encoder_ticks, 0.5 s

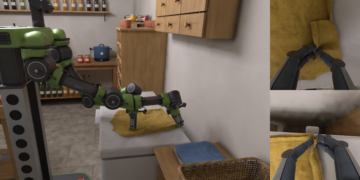R joints 0 57 35 43 -81 71, 835 -138 880, 37 5 -93, 15 -99 1, 7, tips 0 -12 145, 12 12 146, -12 13 146. L joints -31 32 84 37 -99 120, 542 -135 872, 0 2 -100, -23 -97 -2, 0, tips 0 9 147, 12 -6 148, -12 -6 148. Torso joints 538. Base. Camera 392 -1189 1484, 14 94 -32, 99 -15 1
2045,2702,2452,2537,1124,2856,7,0,-12,145,12,12,146,-12,13,146,1690,2413,3002,2473,919,3413,0,0,9,147,12,-6,148,-12,-6,148,538,0,0,2048

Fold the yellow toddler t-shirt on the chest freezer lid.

2043,2700,2462,2536,1119,2864,0,0,-4,145,12,5,146,-12,5,146,1693,2415,3013,2475,907,3419,0,0,-22,127,12,20,134,-12,21,134,538,0,0,2048
